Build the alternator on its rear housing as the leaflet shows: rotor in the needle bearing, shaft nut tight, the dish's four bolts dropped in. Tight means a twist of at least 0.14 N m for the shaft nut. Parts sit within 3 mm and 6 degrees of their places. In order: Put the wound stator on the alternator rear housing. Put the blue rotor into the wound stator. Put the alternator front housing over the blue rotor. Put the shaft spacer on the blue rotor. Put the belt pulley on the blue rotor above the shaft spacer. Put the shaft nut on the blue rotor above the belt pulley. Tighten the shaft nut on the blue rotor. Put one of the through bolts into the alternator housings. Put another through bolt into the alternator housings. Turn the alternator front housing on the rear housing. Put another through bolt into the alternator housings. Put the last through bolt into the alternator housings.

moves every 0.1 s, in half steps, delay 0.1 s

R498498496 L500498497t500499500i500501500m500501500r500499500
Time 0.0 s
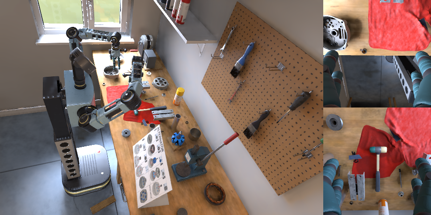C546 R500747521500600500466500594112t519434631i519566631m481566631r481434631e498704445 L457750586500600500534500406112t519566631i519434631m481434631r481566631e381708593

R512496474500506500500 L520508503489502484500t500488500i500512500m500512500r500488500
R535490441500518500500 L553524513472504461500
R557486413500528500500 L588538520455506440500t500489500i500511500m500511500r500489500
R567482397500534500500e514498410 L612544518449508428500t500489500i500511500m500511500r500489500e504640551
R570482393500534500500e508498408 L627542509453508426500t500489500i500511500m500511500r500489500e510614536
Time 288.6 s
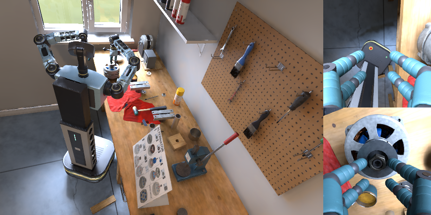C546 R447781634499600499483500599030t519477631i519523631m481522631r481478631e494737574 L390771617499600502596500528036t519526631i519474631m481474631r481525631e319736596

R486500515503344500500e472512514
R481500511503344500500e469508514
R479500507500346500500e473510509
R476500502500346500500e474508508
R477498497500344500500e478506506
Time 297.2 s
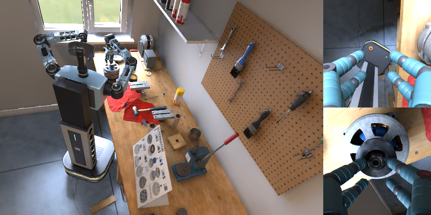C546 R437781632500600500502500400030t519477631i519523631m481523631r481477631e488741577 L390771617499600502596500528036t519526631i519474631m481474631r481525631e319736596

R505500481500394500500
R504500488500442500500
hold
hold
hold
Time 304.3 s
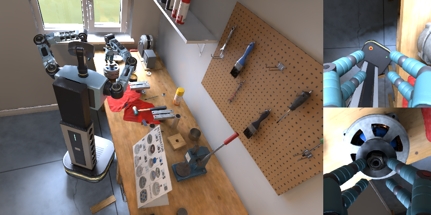C546 R438781633500600500502500400030t518477631i519523631m481522631r481477631e488741577 L390772617499600502596500528036t519526631i519474631m481474631r481525631e319736596

R506500479500394500500e511504499
R504500488500442500500e506502499
Re499502502
R502498497
R502498497500498500500
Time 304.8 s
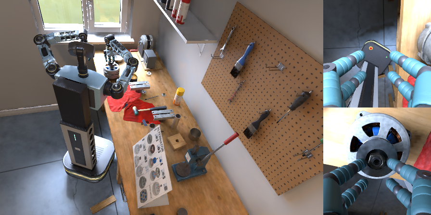C546 R438781630500600500557500418030t518477631i519523631m481522631r481477631e491742577 L390772617499600502596500528036t519526631i519474631m481474631r481525631e319736596

hold
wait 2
Rt500505500i500495500m500495500r500505500
R500500497
hold
Rt500502499i500496499m500497499r500503499
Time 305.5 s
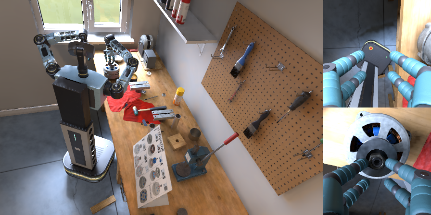C546 R438781630500600500557500418024t518480631i519520631m481519631r481481631e491742577 L390772617499600502596500528036t519526631i519474631m481474631r481525631e319736596

Rt500508497i500487495m500489496r500511496
Rt500513495i500479491m500481492r500519492
R500498500500526500500t500513495i500479491m500482492r500518492
R497498508500574500500t500515495i500478491m500487494r500513494
R496498515500618500500t500513496i500481493m500493498r500507498
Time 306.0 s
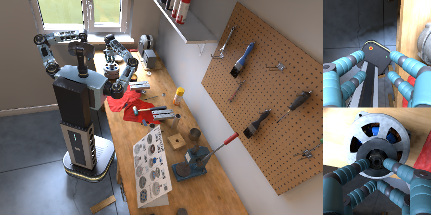C546 R438781630500600500551500414018t518482630i519517630m481506626r481494626e491742577 L390772617499600502596500528036t519526631i519474631m481474631r481525631e319736596

R497502520500644500500t500509498i500487496m500497500r500503500e479496504
R503506522500652500500t500499501i500500501m500505503r500495503e483496502
R507506523500656500500t500498501i500502501m500507502r500494502e483492502
R514506521500656500500i500503501m500507502r500493502e490498500
R518506516502658501500t500497502i500504502m500506502r500494502e496500502
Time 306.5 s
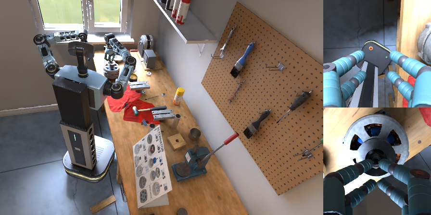C546 R438780635500600500455500411007t518487629i519510628m481510629r481490629e487741578 L389772617499600502596500528036t519526631i519474631m481474631r481525631e319736596

R523506513502658501500i500505502e503498500
R527506508502658501500t501496502m500503501r500497501e510496497
R528506504499658502500i500505502e512494494
R528506496499658502500t501497502
R527506491500658500500
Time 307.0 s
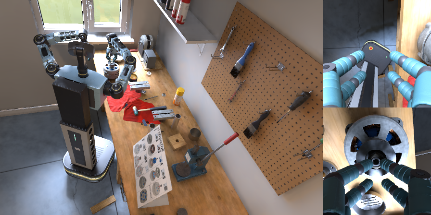C546 R442780637500600500400500501009t518486629i519512629m481515630r481485630e487739577 L390772617499600502596500528036t519526631i519474631m481474631r481525631e319736596

R525506487500656500500m500501500r500499500
R521508483500656500500t500496501i500504501e529496489
R517508478500656500500
R514508475500658500500
R508506473500658500500
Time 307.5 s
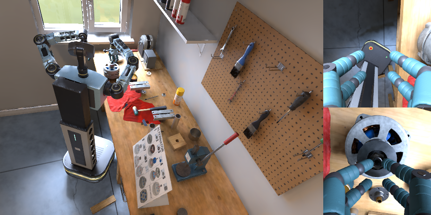C546 R446780635500600500456500590012t518487629i519515630m481516630r481484630e492738575 L390771617499600502596500528036t519526631i519474631m481474631r481525631e319736596

R502506474500658500500t500497502i500501501e519486489
R498506473500656500500t500498502i500498500m500498500r500502500
R491506475498656499500t500500501i500496499m500496499r500504499
R487506477498656499500t500499501i500496499
R482506481498658499500t500498501i500497500m500498500r500502500e494484498
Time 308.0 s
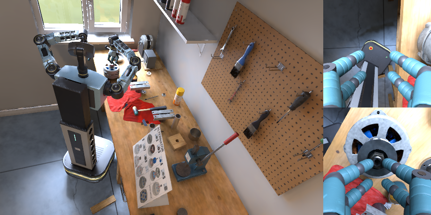C546 R446780630499600500560500580012t518487629i519515630m481514630r481486630e496735573 L390771617499600502596500528036t519526631i519474631m481474631r481525631e319736596

R480506487498658499500t500496502i500500501m500502501r500498501e488482499
R477506490498658499500e482480501
R475506496498656499500e476482502
R480506500498630499500
R487506500498584499500
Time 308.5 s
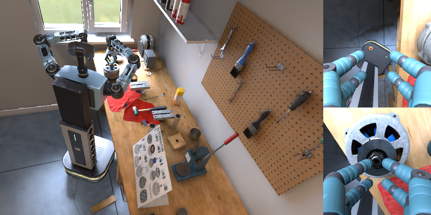C546 R441780628500600500598500482013t518486630i519515631m481515631r481485631e494731572 L390771617499600502596500528036t519526631i519474631m481474631r481525631e319736596

hold
hold
hold
hold
R508508496500450500500
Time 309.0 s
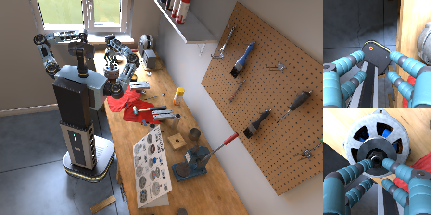C546 R440780628500600500590500457013t518486630i519515631m481515631r481485631e492730572 L390771617499600502596500528036t519526631i519474631m481474631r481525631e319736596

R516508495500402500500t501496501i500502500m500502500r500498500
R524508496499362502500t500493501i500505500m500505500r500495500e520520500
R527506501497348500500t500492501i500507500m500507500r500493500e517520501
R526502505500344500500t500494500i500506500m500506500r500494500e513520503
R523500510500344500500t500496500i500504500e506520505
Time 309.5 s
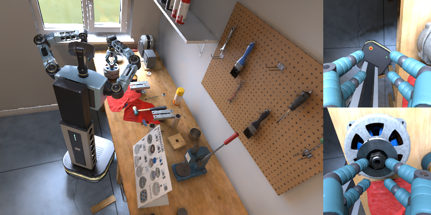C546 R443781628500600500596500530026t518479631i519521631m481520631r481480631e495733572 L390771617499600502596500528036t519526631i519474631m481474631r481525631e319736596

R519500512500344500500t500498500i500502500m500502500e501520506
R515498517500344500500e494518508
R510500520500344500500e487516510
R506500522502344501500e482514514
R500500523502344501500t500501500e477512513
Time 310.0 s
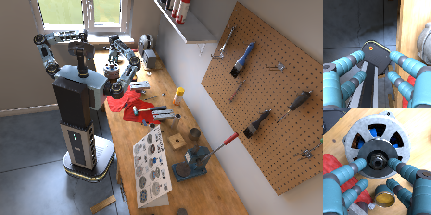C546 R447781632500600499516501599031t518476631i519524631m481523631r481477631e496736573 L390771617499600502596500528036t519526631i519474631m481474631r481525631e319736596

R494500521502344501500i500499500
R489498517503344500500
R486498515503344500500
R480500510501344498500e469506511
R479500507501344498500
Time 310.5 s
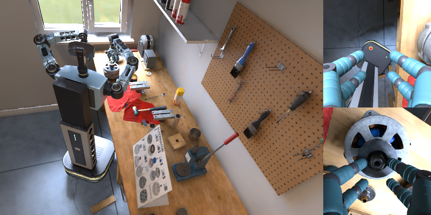C546 R445781636499600500419500559029t518477631i519523631m481523631r481477631e491739576 L390771617499600502596500528036t519526631i519474631m481474631r481525631e319736596

R476500502500344500500
R477498497502344501500
R477498490502344501500e488508506
R481500485502344501500e496504502
R482500481500344500500e497502500
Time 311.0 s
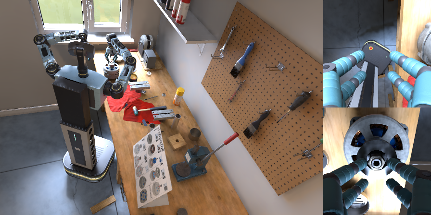C546 R440781637500600500411499454029t518477631i519523631m481523631r481477631e487741578 L390771617499600502596500528036t519526631i519474631m481474631r481525631e319736596

R487500477500344500500e503506500
R491498475500344500500e506506499
R495498474502344501500e514508498
R501498473502344501500e517506498
R505500474502352501500e521508496
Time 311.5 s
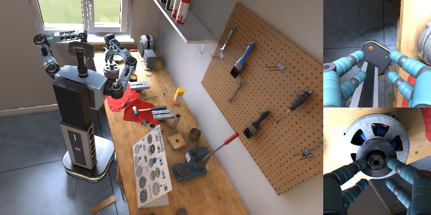C546 R437781633500600500502500400029t518477631i519523631m481523631r481477631e488741577 L390772617499600502596500528036t519526631i519474631m481474631r481525631e319736596

R507500481500394500500
R507500488500442500500
hold
hold
hold
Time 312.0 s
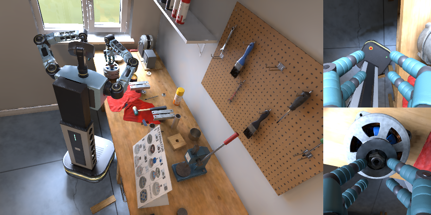C546 R438781630500600500557500418029t518477631i519523631m481523631r481477631e491742577 L390772617499600502596500528036t519526631i519474631m481474631r481525631e319736596

hold
Rt500505500i500495500m500496500r500504500
hold
R500498497m500496500r500504500
Rt500502499i500497499m500497499r500503499
Rt500507497i500490496m500490497r500510497
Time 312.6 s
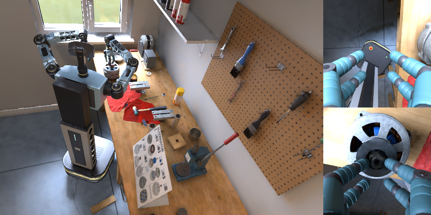C546 R438781630500600500557500418022t518481631i519519631m481519631r481481631e491742577 L390772617499600502596500528036t519526631i519474631m481474631r481525631e319736596

Rt500511495i500483492m500484493r500516493
R500500500500526500500t500510496i500484494m500486495r500514495
R497500508500572500500t500509498i500487496m500493498r500507498
R496502515500616500500t500503500i500496499m500501501r500499501
R498504522500644500500t500501501i500498500m500503502r500497502e478494506
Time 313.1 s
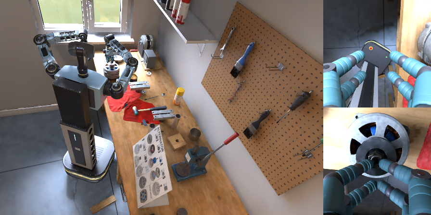C546 R438780631500600500538500407007t518487629i519511628m481507627r481493627e490742577 L390771617499600502596500528036t519526631i519474631m481474631r481525631e319736596

R504504524500654500500t500500501i500500501m500505502r500495502e479492504
R508504522500658500500t500498501i500502501m500506502r500494502e483492502
R515504519500658500500i500503501m500506502r500494502e489496501
R519504517499658502500t501497502i500504502m500505502r500495502e494498501
R523506513499658502500t501497501i500505501m500504501r500496501e501498498
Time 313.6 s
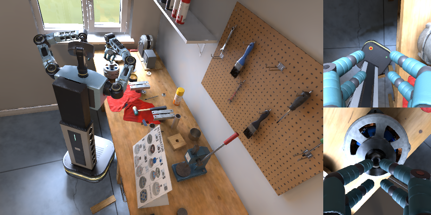C546 R438780636500600500436500423009t518487629i519512629m481513629r481487629e486740578 L389772617499600502596500528036t519526631i519474631m481474631r481525631e319736596

R525506507500658500500i500504501m500503501r500496501
R527506501500658500500t500496501i500503501r500498501
R528506496500656500500t500496502i500503501m500502501r500498501
R527504491500656500500t500495502i500502501e523496493
R525504487500658500500t501494503e526494490
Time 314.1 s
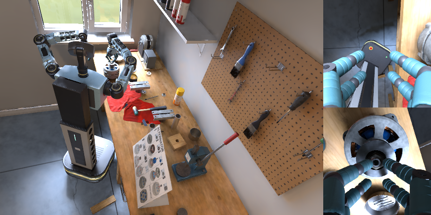C546 R443780637500600500402500522014t518486629i519517631m481517631r481483631e488740577 L390772617499600502596500528036t519526631i519474631m481474631r481525631e319736596

R522504482500658500500e527490488
R517506478500658500500t501493503e531496486
R513504477500656500500e528494486
R510502475500656500500t500499500e524490488
R505500474500656500500t500502499e519488489
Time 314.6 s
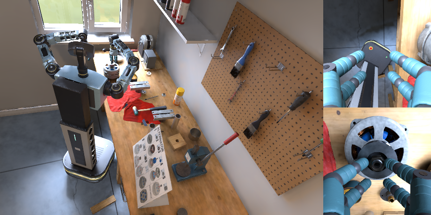C546 R446781634500600500476500597023t519479632i519518631m481517631r481482631e493738575 L389771617499600502596500528036t519526631i519474631m481474631r481525631e319736596

R501500473500656500500t500503499i500499500e512484491
R495500474500658500500
R488500476500658500500i500498500
R483500479499656502500
R479500484499656502500e488484499
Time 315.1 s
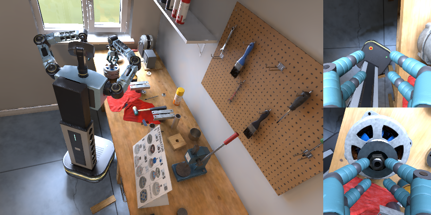C546 R445780629500600501577500564022t519481632i519519631m481517631r481482631e496735573 L390772618499600502596500528036t519526631i519474631m481474631r481525631e319736596

R479500488497656500500t499502499i500497500e482480501
R476500494498656499500i500496499e476480502
R480500500500630500500e478484503
R487500500500582500500
Ri500496499
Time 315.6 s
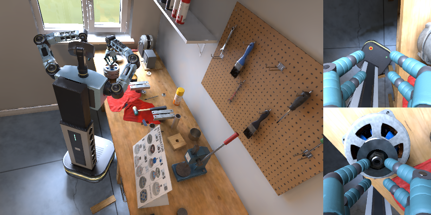C546 R440781628500600500594500467020t518482631i519519631m481518631r481482631e493731573 L390772617499600502596500528036t519526631i519474631m481474631r481525631e319736596

hold
hold
hold
R509500495500452500500t501496500i500501499m500506500r500495500
R516500495500402500500t501495500i500502499
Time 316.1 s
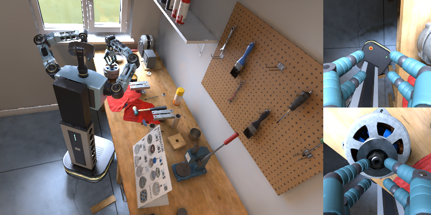C546 R440781628500600500591500459020t518482631i519519631m481518631r481482631e493730573 L390771617499600502596500528036t519526631i519474631m481474631r481525631e319736596

R524500496500364500500t501494500i500503499m500505500r500495500e518516499
R526500500500350500500t500497500i500503500
R525498504502346501500
R521500509502344501500
R519500515500344500500i500501500e501520506
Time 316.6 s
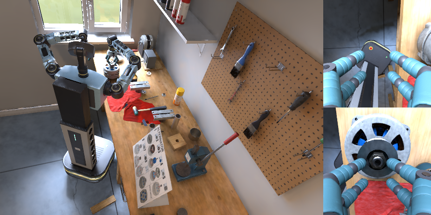C546 R444781629500600500587500550029t519476631i519522631m481523631r481477631e496734573 L390771617499600502596500528036t519526631i519474631m481474631r481525631e319736596

R515500517500344500500e495516506
R510500520500344500500e485510509
R504498521500344500500
R498498522502344501500
R494500521502344501500
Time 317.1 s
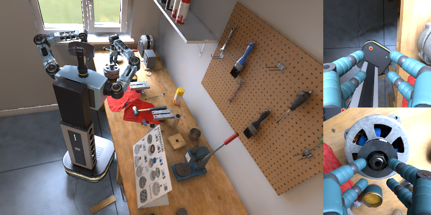C546 R447781633500600499494501600030t519476631i519523631m481523631r481477631e495737574 L390772617499600502596500528036t519526631i519474631m481474631r481525631e319736596

R491500518503344500500e475514513
R486500515503346500500e473510512
R481500511503344500500e471504511
R478498506500344500500e470504510
R476498502500344500500e475506506
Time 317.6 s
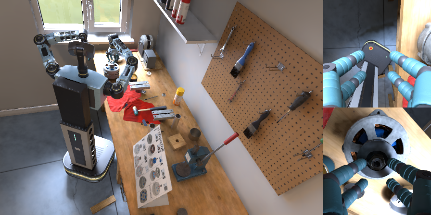C546 R444781637500600500408500539030t519476631i519523631m481523631r481477631e490739576 L390772617499600502596500528036t519526631i519474631m481474631r481525631e319736596

R477498497500346500500e477506507
R479500491502346501500e485504506
R481500485502344501500
R482500481502344501500
R486498476503344500500
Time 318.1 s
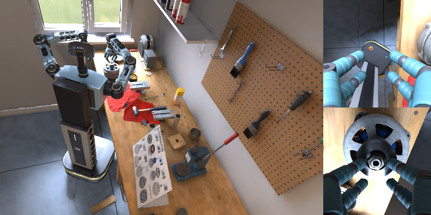C546 R439781636500600500424499435030t519476631i519523631m481523631r481477631e487740578 L390772617499600502596500528036t519526631i519474631m481474631r481525631e319736596

R491498475503344500500e511506499
R497498475502344501500e514504498
R504500472500344500500e518504496
R505500474500354500500e518508496
R506500479500394500500e511504499
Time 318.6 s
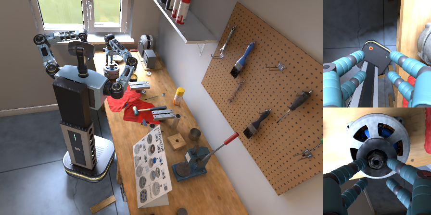C546 R437781632500600500524500403030t519476631i519523631m481523631r481477631e489742577 L390772617499600502596500528036t519526631i519474631m481474631r481525631e319736596

R504498488500442500500e506504499
hold
hold
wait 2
R502500497500500500500t500505500i500496500m500495500r500505500
hold
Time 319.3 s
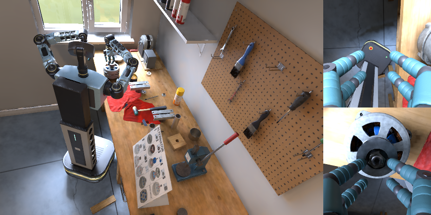C546 R438781630500600500556500417030t519476631i519523631m481523631r481477631e491742577 L390772617499600502596500528036t519526631i519474631m481474631r481525631e319736596

Ri500496500m500495500r500505500
Ri500498500m500499500r500501500
Rt500506498i500491497m500491497r500509497
Rt500512495i500482493m500482492r500518492
Rt500510496i500485494m500485494r500515494
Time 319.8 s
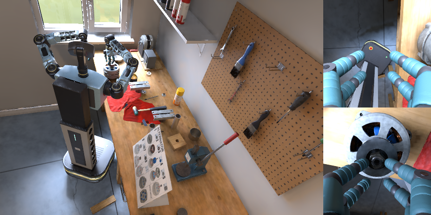C546 R438781630500600500556500417022t519481631i519519631m481518631r481482631e491742577 L390772617499600502596500528036t519526631i519474631m481474631r481525631e319736596

Rt500507498i500491497m500494498r500506498
Rt500502501i500497500m500502502r500498502
Rt500503500i500496499m500500501r500500501
R500504503500526500500i500494499m500498500r500502500
R498510509500572500500i500495498m500499499r500501499
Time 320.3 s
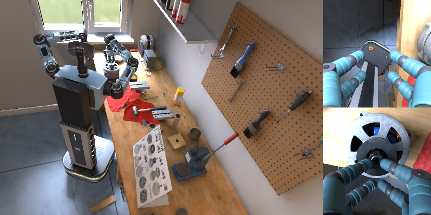C546 R438780630500600500556500417009t519487629i519512629m481508628r481492628e491742577 L390771617499600502596500528036t519526631i519474631m481474631r481525631e319736596

R498512516499616502500t500501500i500498500m500502501r500498501
R500512520499644502500t500499500i500501500m500504501r500496501e481498505
R504512524499654502500t500498501i500502501m500505502r500495502e482496504
R510512523499658502500i500503501m500505502r500495502e485496503
R515512519499658502500t500500501i500501501m500502501r500498501e490500503
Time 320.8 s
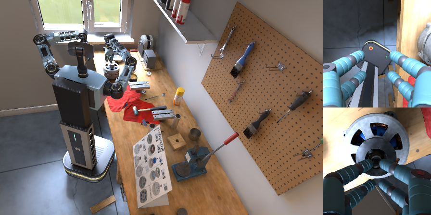C546 R437780634500600500476500403009t518486629i519511628m481511629r481489629e488741577 L389772617499600502596500528036t519526631i519474631m481474631r481525631e319736596

R521512516499658502500t500502500i500498500m500497499r500503499e496500502
R524512511499658502500m500495498r500505498e503500500
R525512507499658502500t501502500
R527510501500658500500t501501500m500498499r500502499
R528510496500656500500i500499500m500501500r500499500
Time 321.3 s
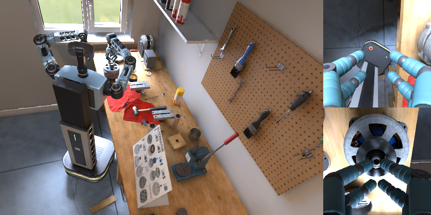C546 R441780637500600500402500479008t518487629i519512629m481508628r481492628e487740577 L390772617499600502596500528036t519526631i519474631m481474631r481525631e319736596

R527510491500656500500t501500501m500502501r500498501e526498492
R525510487502658501500e529494492
R522510482500658500500i500499501e531494489
R519510479500658500500i500499501e529494489
R513512477500656500500t500498502i500500501m500502501r500498501
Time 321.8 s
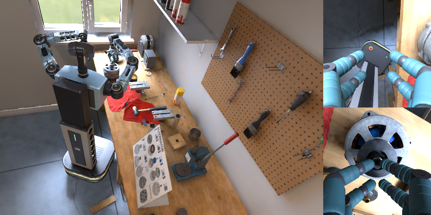C546 R446780635499600500437500578008t518488629i519512629m481510629r481490629e491739576 L390771617499600502596500528036t519526631i519474631m481474631r481525631e319736596

R510512475500656500500t500497502i500501501m500503501r500497501
R502512474498658499500i500502501m500503501r500497501
R497512475498658499500i500503501m500503501r500497501e515492491
R493512477498658499500t500496502m500503501r500497501e508488493
R489512479498658499500i500504502e502482494
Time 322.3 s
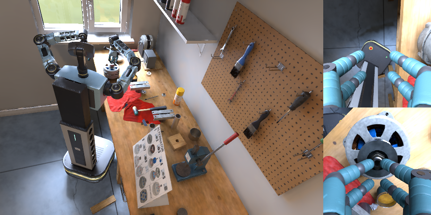C546 R446780631499600501541500591008t518488629i519513629m481513630r481487630e496737574 L390771617499600502596500528036t519526631i519474631m481474631r481525631e319736596

R483510482497658498500e491484498
R481510485496656499500e487484500
R477510490497656500500m500501500r500499500e483486502
R476510494497656500500e479488504
R481510498497632500500e479490504
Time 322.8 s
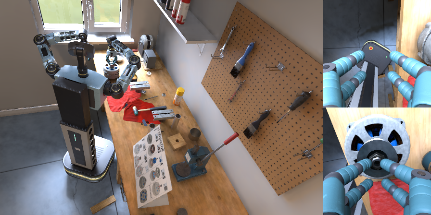C546 R442780628499600501600501504011t518485631i519512628m481515630r481485630e496733572 L390771617499600502596500528036t519526631i519474631m481474631r481525631e319736596

R488510499497584500500e485496503
hold
Rm500499500r500501500
Rt500501500i500504502
hold
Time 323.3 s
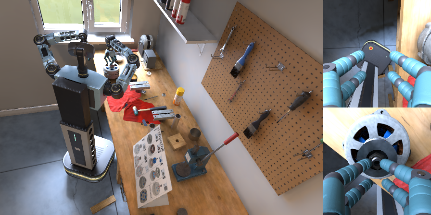C546 R440781628500600501591500458011t518484631i519512628m481515630r481485630e493731573 L390771617499600502596500528036t519526631i519474631m481474631r481525631e319736596

Ri500503502
R502502497t501500500i500501501
R502496497499494502500t500498500i500501500m500502500r500498500
R509496495499452502500t500496500i500503500m500504500r500496500
R516496495500404500500t500494500i500505500m500506500r500494500
R522498494500368500500t500494500i500509501m500507500r500494500
R524498498500352500500i500508502r500495500e514516501
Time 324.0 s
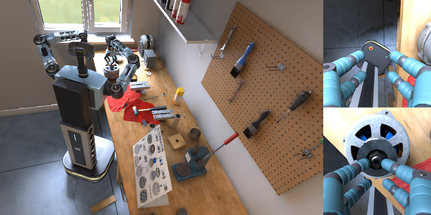C546 R441780628500600500598500479017t518481631i519515629m481517630r481483630e494732572 L390772618499600502596500528036t519526631i519474631m481474631r481525631e319736596

R525500504500348500500m500504501r500496501e510516503
R523500510500346500500e505516504
R519500515500344500500e501520506
R514500518500344500500e492514507
R510502520500344500500
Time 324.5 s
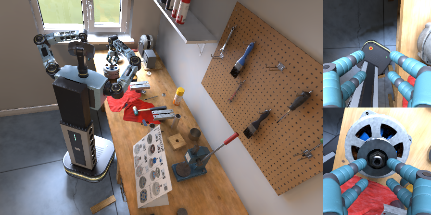C546 R446780630500600500565500576029t518477631i519522630m481523631r481477631e496735573 L390771617499600502596500528036t519526631i519474631m481474631r481525631e319736596

R504500521502344501500
R500500523502344501500
R495500519502344501500e475510513
R489500517503344500500
R486500515503344500500
